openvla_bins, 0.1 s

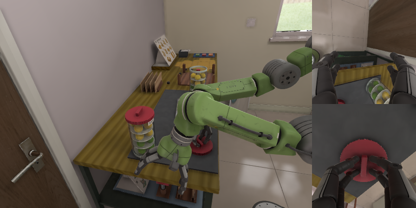R 210 180 849, 8 87 49, 90 -28 34, 22, tips 19 -18 146, 18 20 146, -18 19 147, -18 -19 147. L 14 222 536, -34 84 41, -92 -39 4, 125, tips 19 71 147, 18 -71 147, -18 -70 147, -18 70 147. Base. Camera 632, -8 -86 -50

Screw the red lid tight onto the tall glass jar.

128 128 128 128 128 128 31 128 129 128 128 127 128 128 127 128 128 129 128 128 128 128 128 128 128 253 128 128 128 128 128 128 128 128 128 128 128 128 128 128 128
